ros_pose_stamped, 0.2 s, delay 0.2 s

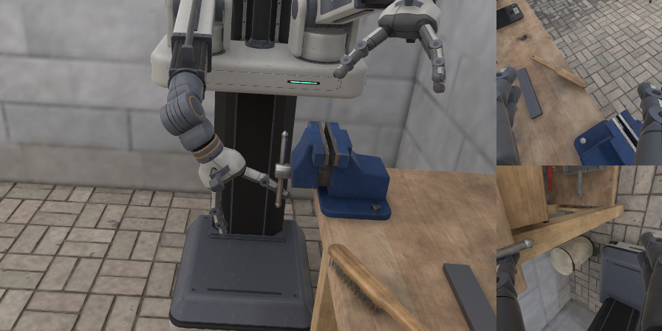R 572 -3 827, 2 58 -82, 4 -82 -58, 126, tips 0 -76 145, 12 74 147, -12 74 147. L 687 185 1161, 72 -36 -60, -53 -84 -13, 126, tips 0 75 145, 12 -74 147, -12 -74 147. Camera 1396 -23 1372, -88 1 -47, -2 100 6
right_pose: {position: {x: 0.5719, y: -0.0034, z: 0.8268}, orientation: {x: -0.953, y: -0.015, z: -0.016, w: 0.302}}
right_gripper: {position: 0.1261}
right_thumb: {thumb_x: 0.0000, thumb_y: -0.0762, thumb_z: 0.1449}
right_index: {index_x: 0.0115, index_y: 0.0737, index_z: 0.1467}
right_middle: {middle_x: -0.0115, middle_y: 0.0737, middle_z: 0.1467}
left_pose: {position: {x: 0.6867, y: 0.1850, z: 1.1612}, orientation: {x: 0.850, y: -0.275, z: 0.444, w: 0.066}}
left_gripper: {position: 0.1261}
left_thumb: {thumb_x: 0.0000, thumb_y: 0.0752, thumb_z: 0.1454}
left_index: {index_x: 0.0115, index_y: -0.0741, index_z: 0.1465}
left_middle: {middle_x: -0.0115, middle_y: -0.0741, middle_z: 0.1465}

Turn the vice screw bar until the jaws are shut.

right_pose: {position: {x: 0.6372, y: -0.0038, z: 0.8607}, orientation: {x: -0.954, y: -0.007, z: -0.014, w: 0.300}}
right_gripper: {position: 0.1260}
right_thumb: {thumb_x: 0.0000, thumb_y: -0.0695, thumb_z: 0.1474}
right_index: {index_x: 0.0115, index_y: 0.0736, index_z: 0.1468}
right_middle: {middle_x: -0.0115, middle_y: 0.0736, middle_z: 0.1468}
left_pose: {position: {x: 0.6880, y: 0.1846, z: 1.1607}, orientation: {x: 0.850, y: -0.275, z: 0.444, w: 0.066}}
